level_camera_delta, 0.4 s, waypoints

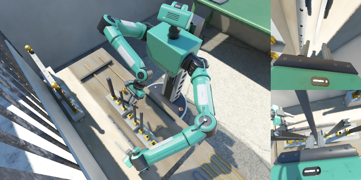R -66 832 453, -44 81 -38, -65 0 76, 12. L -81 1033 206, -36 86 35, -70 0 -72, 40. Base. Camera 1121, -3 84 55, 100 3 0

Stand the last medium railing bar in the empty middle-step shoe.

R500500500494500506488 L499500500 B500500500
